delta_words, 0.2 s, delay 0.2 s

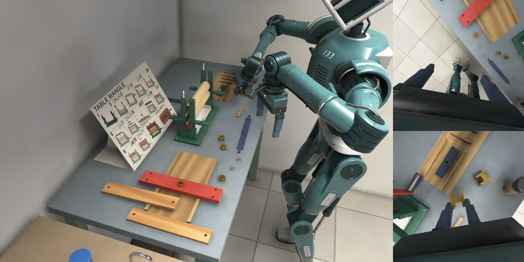R 215 877 1481, -20 90 38, 90 1 44, 29. L 229 647 893, -1 100 0, -27 0 96, 110. Base. Camera 952, 0 61 80, 100 0 0

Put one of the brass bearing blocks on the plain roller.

R left 35 up 85 near 53 ccw 10 close 12 L right 0 B500500500
